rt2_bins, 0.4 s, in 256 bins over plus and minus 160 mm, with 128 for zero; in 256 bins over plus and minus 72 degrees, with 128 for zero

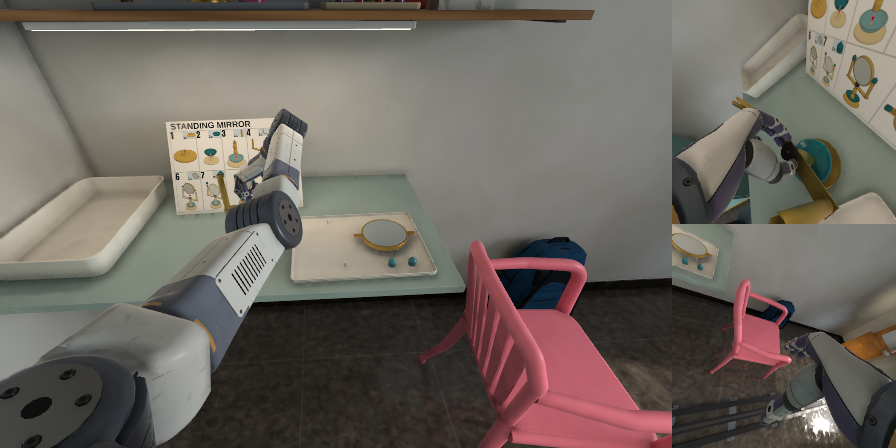R 419 -269 304, 0 0 -100, 99 17 0, 96, tips 15 -12 123, 21 106 124, 4 106 125, -13 107 122, -28 104 102. L 571 650 137, 0 1 -100, 64 -77 0, 28, tips 15 -25 125, 24 -68 125, 6 -69 126, -10 -40 66, -22 -40 59. Base. Head 36 36. Camera 121 51 569, 65 47 -59, 59 -81 0

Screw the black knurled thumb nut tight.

0 128 128 128 128 128 128 0 128 128 128 128 128 128 128 128 128 128 128 128 128 128 128 128 128 127 127 128 127 235 128 123 128 128 132 128 128 132 128 128 128 128 129 129 129 128 128 128 128 128
